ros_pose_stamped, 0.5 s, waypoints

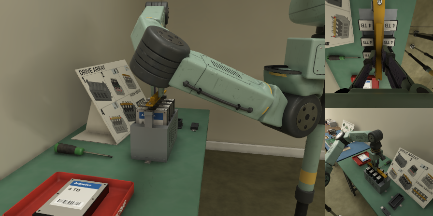R 594 -169 203, -1 0 -100, -100 0 1, 13. Base. Camera 406 682 385, 19 -95 -27, -98 -20 1
pose: {position: {x: 0.5944, y: -0.1690, z: 0.2033}, orientation: {x: 0.707, y: -0.707, z: -0.001, w: 0.004}}
gripper: {position: 0.0134}
base: {forward: 0.0000, left: 0.0000, turn_left: 0.000}

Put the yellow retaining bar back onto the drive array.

pose: {position: {x: 0.5962, y: -0.1685, z: 0.1984}, orientation: {x: 0.708, y: -0.707, z: 0.001, w: 0.002}}
gripper: {position: 0.0000}
base: {forward: 0.0001, left: 0.0000, turn_left: 0.000}
